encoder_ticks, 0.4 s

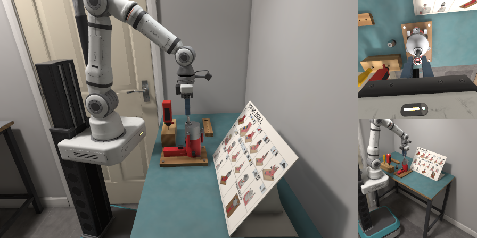R joints -5 6 124 0 51 -10, 445 36 232, 0 0 -100, 26 -97 0, 19. Torso joints 535. Camera 667 -790 564, -28 88 -39, 96 28 -5
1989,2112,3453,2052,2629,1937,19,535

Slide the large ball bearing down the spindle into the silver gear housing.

1989,2118,3452,2050,2622,1937,11,535
